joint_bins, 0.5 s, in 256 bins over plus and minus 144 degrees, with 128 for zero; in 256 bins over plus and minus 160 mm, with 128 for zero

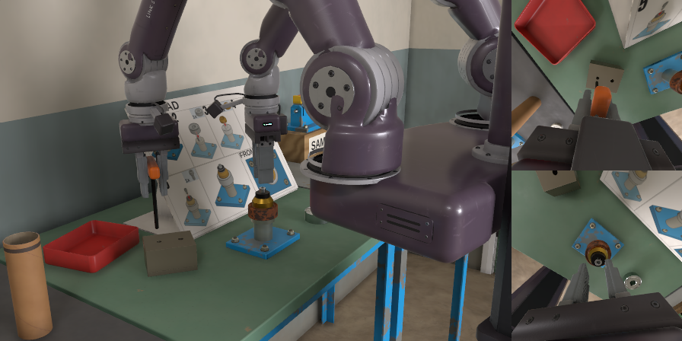R joints -38 29 21 95 0 35 157, 377 59 147, -1 -1 -100, 87 -49 -1, 30. L joints 12 26 19 103 1 32 -37, 433 270 154, 0 -1 -100, -41 -91 1, 22. Torso joints 787. Base. Camera -374 733 456, 72 -63 -29, -66 -75 -2

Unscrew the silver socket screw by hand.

128 130 129 127 128 125 128 57 128 130 130 127 127 125 129 0 128 128 128 128
